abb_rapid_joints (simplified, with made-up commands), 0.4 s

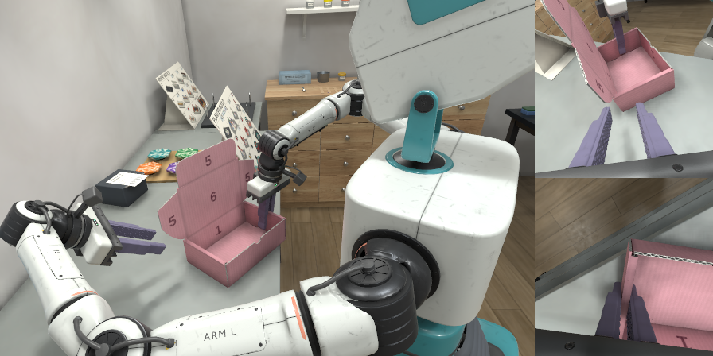R joints 103 31 -106 107 -92 76 -98, 467 -111 28, 18 -2 -98, 10 100 0, 9. L joints 76 43 -58 60 -60 95 -92, 549 196 139, -10 -77 -63, -93 30 -22, 38. Torso joints 299. Base. Camera -24 554 625, 51 -72 -48, -83 -56 -4
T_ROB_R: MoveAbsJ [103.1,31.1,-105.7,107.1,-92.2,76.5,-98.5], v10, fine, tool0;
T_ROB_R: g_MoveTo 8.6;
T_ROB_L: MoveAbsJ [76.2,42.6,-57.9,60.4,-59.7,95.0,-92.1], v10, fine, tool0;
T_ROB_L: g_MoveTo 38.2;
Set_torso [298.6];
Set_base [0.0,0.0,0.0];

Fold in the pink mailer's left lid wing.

T_ROB_R: MoveAbsJ [102.8,31.0,-105.8,106.7,-92.0,76.4,-98.8], v10, fine, tool0;
T_ROB_R: g_MoveTo 0.0;
T_ROB_L: MoveAbsJ [78.4,30.8,-57.7,34.9,-57.4,96.5,-91.0], v300, fine, tool0;
Set_base [0.0,-0.1,0.0];
